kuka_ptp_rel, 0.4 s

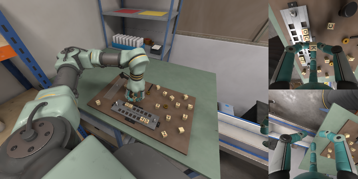R joints 107 43 -96 106 -114 113 112, 474 -213 1083, 0 0 -100, -5 100 0, 38, tips 0 -27 147, 23 14 147, -23 14 147. L joints 87 60 -83 125 -132 120 55, 404 292 997, 2 6 -100, 85 52 4, 18, tips 0 19 147, 17 -10 147, -10 -6 146. Torso joints 396. Base. Head 38 43. Camera 91 52 1435, 57 45 -69, 62 -79 0

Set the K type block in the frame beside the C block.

R: GRIP(38.4)
L: PTP_REL {A1 -4.43, A2 -0.51, A3 -0.14, A4 2.21, A5 -2.89, A6 -2.07, A7 7.30}
L: GRIP(3.5)
